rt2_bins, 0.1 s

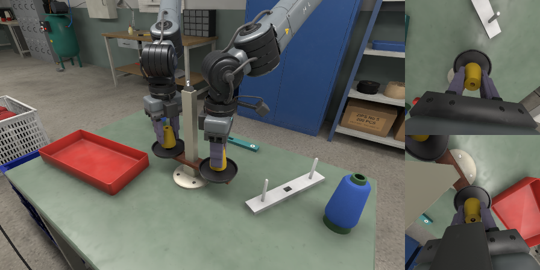R 410 -53 848, 0 0 -100, 87 -49 0, 36. L 436 114 848, 0 0 -100, 98 19 0, 36. Base. Camera 832 270 1171, -76 -38 -52, -45 90 -1

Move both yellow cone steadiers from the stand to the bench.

0 128 128 128 128 128 128 252 128 128 128 128 128 128 253 128 128 128
